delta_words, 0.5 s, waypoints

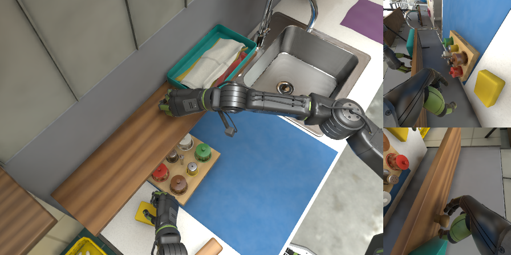R -50 758 509, -34 62 71, -90 0 -43, 44, tips 15 17 125, 24 76 125, 6 76 125, -10 40 66, -21 39 60. L -118 902 226, -68 61 40, -51 0 -86, 29, tips 15 -16 124, 15 -78 126, 6 -44 74, -10 -40 66, -22 -39 60. Base. Camera 1038, 0 88 48, 100 0 0

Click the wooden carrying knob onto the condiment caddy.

R up 1 near 1 tipaway 0 close 16t500509500i500491500m500491500r500500499l500500500 L tipaway 0 open 1t500500500i500500500m500500500r500500500l500500500 B500500500
